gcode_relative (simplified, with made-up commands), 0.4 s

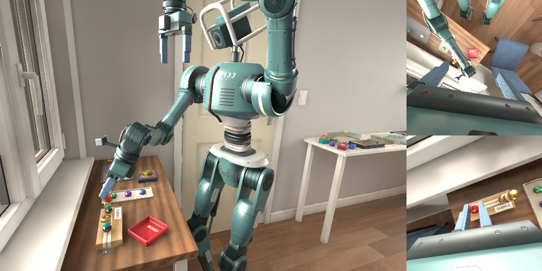R 571 -11 933, 45 -24 -86, -48 -88 -1, 19. L 351 37 1335, 0 0 -100, 0 100 0, 110. Base. Camera 751 637 1287, -64 -72 -26, -75 65 4

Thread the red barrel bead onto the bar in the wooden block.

T1 G91 G1 X2.3 Y1.8 Z-1.4 A0.0 B0.0 C0.0 S0.2
